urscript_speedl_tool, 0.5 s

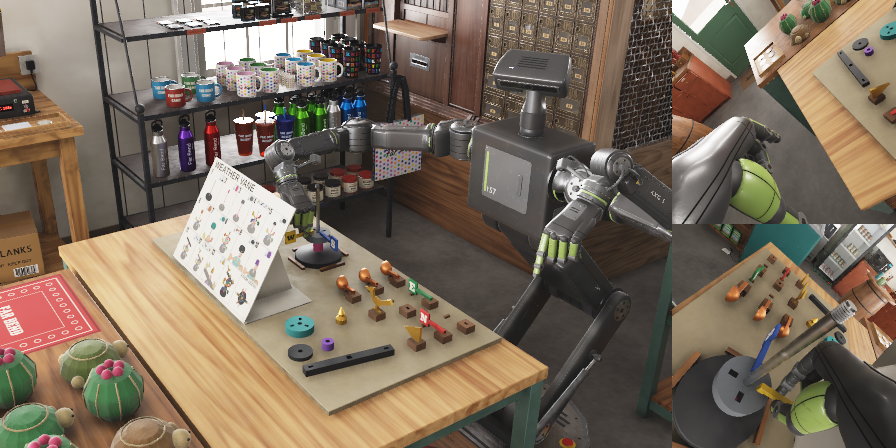R -88 906 1877, 0 100 -4, 50 -4 -87, 0, tips 15 38 124, 16 56 125, 6 45 62, -10 43 56, -22 42 51. L 445 735 1375, 0 100 0, 83 0 56, 72, tips 15 12 123, 15 -106 124, 6 -43 74, -10 -40 66, -22 -39 60. Base. Camera 1008, 0 42 91, 100 0 0

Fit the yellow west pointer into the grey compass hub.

speedl(in_tool([-0.001, 0.003, 0.004, -0.01, 0.01, -0.04]), a=5) # right
rq_move(255) # right
set_thumb([-0.001, -0.022, 0.007]) # right
set_index([-0.003, 0.022, 0.007]) # right
set_middle([0.000, 0.000, 0.000]) # right
set_ring([0.000, 0.000, 0.000]) # right
set_little([0.000, 0.000, 0.000]) # right
speedl(in_tool([0.000, 0.000, 0.000, 0.00, 0.00, 0.00]), a=5) # left
rq_move(65) # left
set_thumb([0.000, 0.000, 0.000]) # left
set_index([0.000, 0.000, 0.000]) # left
set_middle([0.000, 0.000, 0.000]) # left
set_ring([0.000, 0.000, 0.000]) # left
set_little([0.000, 0.000, 0.000]) # left
set_base([0.000, 0.000, 0.000])
